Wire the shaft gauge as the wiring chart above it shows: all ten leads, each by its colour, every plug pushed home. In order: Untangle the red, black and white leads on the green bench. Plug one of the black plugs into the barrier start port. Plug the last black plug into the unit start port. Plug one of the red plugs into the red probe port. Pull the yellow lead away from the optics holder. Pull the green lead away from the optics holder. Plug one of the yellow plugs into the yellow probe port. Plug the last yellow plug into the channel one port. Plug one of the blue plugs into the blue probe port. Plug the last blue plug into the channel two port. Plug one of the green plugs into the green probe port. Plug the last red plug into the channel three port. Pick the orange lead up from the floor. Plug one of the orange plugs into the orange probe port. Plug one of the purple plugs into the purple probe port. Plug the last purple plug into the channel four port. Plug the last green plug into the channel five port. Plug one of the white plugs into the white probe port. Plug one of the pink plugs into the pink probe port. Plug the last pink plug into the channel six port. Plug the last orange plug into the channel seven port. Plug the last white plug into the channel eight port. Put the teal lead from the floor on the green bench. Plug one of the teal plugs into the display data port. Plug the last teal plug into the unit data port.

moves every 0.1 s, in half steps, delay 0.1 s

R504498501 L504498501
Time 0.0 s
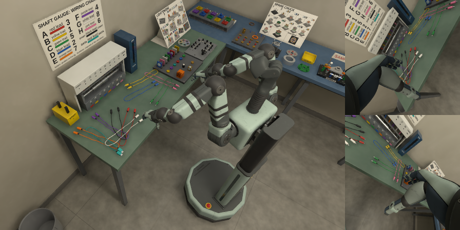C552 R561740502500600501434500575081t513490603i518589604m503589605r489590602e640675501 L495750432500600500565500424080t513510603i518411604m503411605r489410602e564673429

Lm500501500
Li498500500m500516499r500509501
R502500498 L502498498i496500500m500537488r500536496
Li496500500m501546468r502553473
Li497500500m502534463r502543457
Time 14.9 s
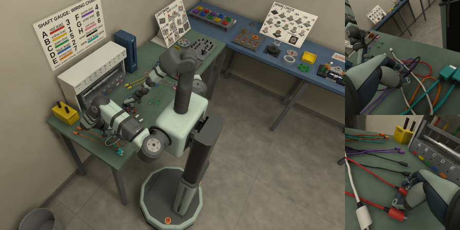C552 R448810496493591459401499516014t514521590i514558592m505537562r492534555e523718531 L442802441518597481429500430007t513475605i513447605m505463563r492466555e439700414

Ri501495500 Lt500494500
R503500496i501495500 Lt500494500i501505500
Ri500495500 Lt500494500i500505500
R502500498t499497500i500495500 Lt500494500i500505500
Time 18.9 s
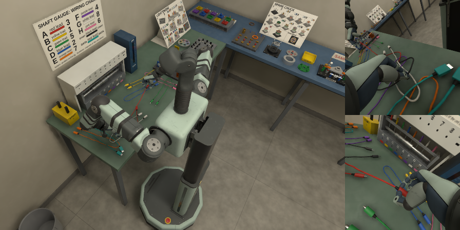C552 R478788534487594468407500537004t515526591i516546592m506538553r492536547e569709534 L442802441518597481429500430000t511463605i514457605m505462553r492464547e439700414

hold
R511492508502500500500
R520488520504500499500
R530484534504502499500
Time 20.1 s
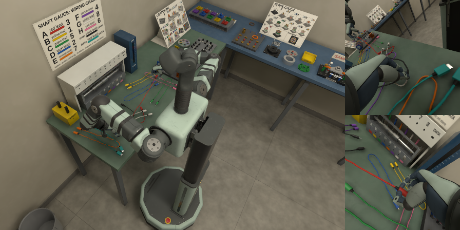C552 R494781555490597477408500539004t515526591i516546592m506538553r492536547e583718530 L442802441518597481429500430000t511463605i514457605m505462553r492464547e439700414

R541478551507502497500
R541478549507502497500
R541478549507502495500
R541478549509502496500
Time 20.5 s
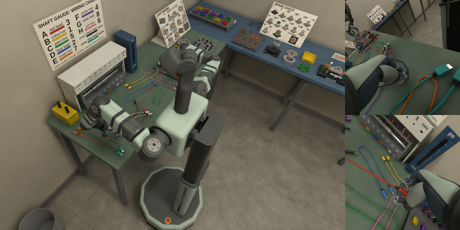C552 R504777568492598482409500542004t515526591i516546592m506538553r492536547e585720529 L442802441518597481429500430000t511463605i514457605m505462553r492464547e439700414

R538480546507502497500
R534484537505502497500
R525486527505502497500
R514492513
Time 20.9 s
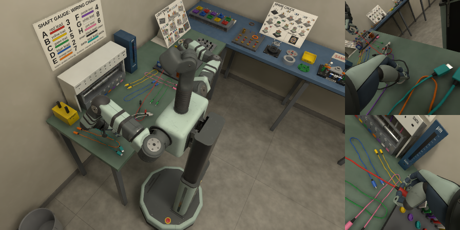C552 R511774578494599486410500543004t515526591i516546592m506538553r492536547e584719529 L442802441518597481429500430000t511463605i514457605m505462553r492464547e439700414

hold
hold
hold
hold
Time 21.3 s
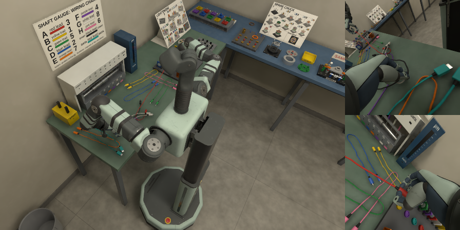C552 R512773579494599487410500543004t515526591i516546592m506538553r492536547e584719529 L442802441518597481429500430000t511463605i514457605m505462553r492464547e439700414

hold
R501496494
hold
hold
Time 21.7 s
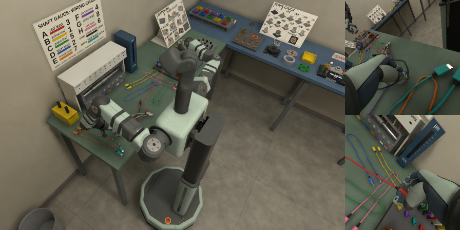C552 R512773579494599487410500543004t515526591i516546592m506538553r492536547e584719529 L442802441518597481429500430000t511463605i514457605m505462553r492464547e439700414

hold
R509492504502500500500
R518488514502500498500
R526484525504500499500
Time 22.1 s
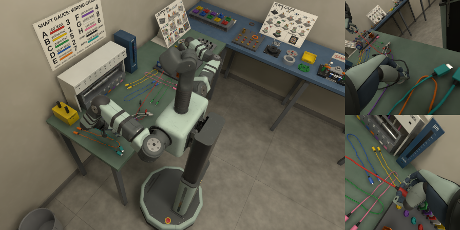C552 R513772580494599488410500543004t515526591i516546592m506538553r492536547e584719529 L442802441518597481429500430000t511463605i514457605m505462553r492464547e439700414

R531482530505500497500
R534480535505502497500
R534480535505502497500
R534480535507502497500
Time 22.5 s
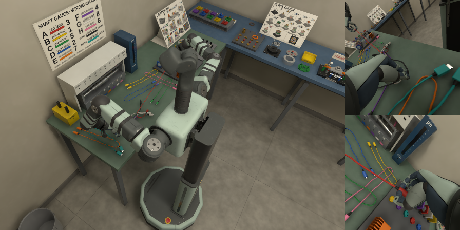C552 R519769587495599491410500544004t515526591i516546592m506538553r492536547e583716530 L442802441518597481429500430000t511463605i514457605m505462553r492464547e439700414

R534480535507502497500
R536480536507502497500
R536480536505500497500
R536480536505500497500
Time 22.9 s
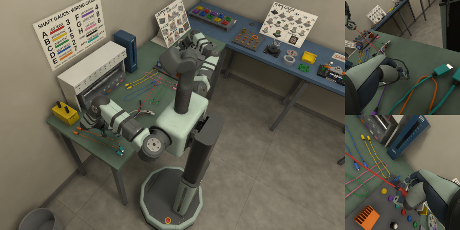C552 R526765597497600495411500545004t515526591i516546592m506538553r492536547e579711531 L442802441518597481429500430000t511463605i514457605m505462553r492464547e439700414

R534480537505502497500
R534480535505502497500
R532480533507502497500
R528484526
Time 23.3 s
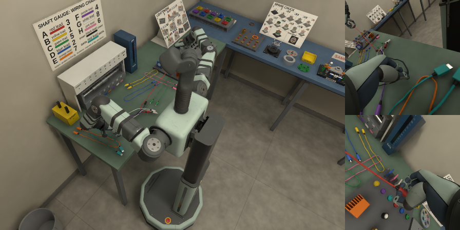C552 R532762604499600498411500546004t515526591i516546592m506538553r492536547e574706532 L442802441518597481429500430000t511463605i514457605m505462553r492464547e439700414

R521488518504500499500
R511492508502500498500
R504494499
hold
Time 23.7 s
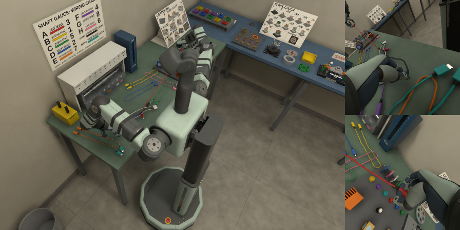C552 R536760609500600500411500546004t515526591i516546592m506538553r492536547e570704533 L442802441518597481429500430000t511463605i514457605m505462553r492464547e439700414

hold
hold
hold
hold
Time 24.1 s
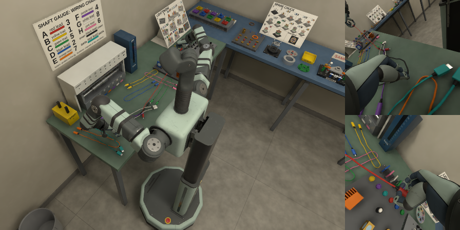C552 R536760609500600500411500546004t515526591i516546592m506538553r492536547e570704533 L442802441518597481429500430000t511463605i514457605m505462553r492464547e439700414

hold
hold
hold
R508496502507502497500
R517494509514506492500
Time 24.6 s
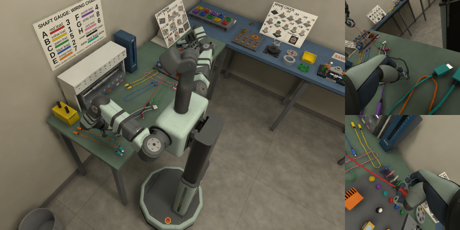C552 R536760609500600500411500546004t515526591i516546592m506538553r492536547e570704533 L442802441518597481429500430000t511463605i514457605m505462553r492464547e439700414

R527492518521510488500
R534490525525512485500
R537490528528512483500
R539490530528514481500
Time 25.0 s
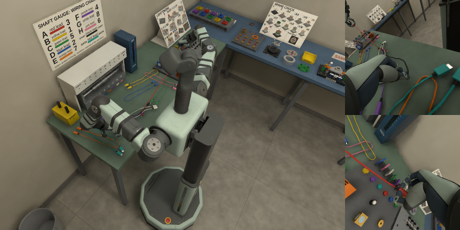C552 R542759614509598515415500552004t515526591i516546592m506538553r492536547e577707532 L442802441518597481429500430000t511463605i514457605m505462553r492464547e439700414

R539490530529514479500
R537490532529514479500
R537492530529512479500
R535492529527512479500
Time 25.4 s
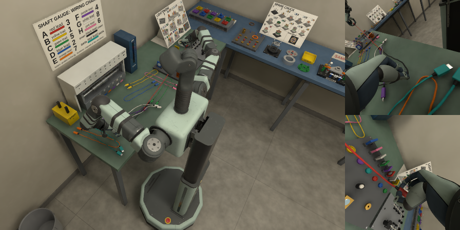C552 R550758623525591533421500561004t515526591i516546592m506538553r492536547e581712530 L442802441518597481429500430000t511463605i514457605m505462553r492464547e439700414

R530492524522510482500
R523494517517508485500
R513496505
hold
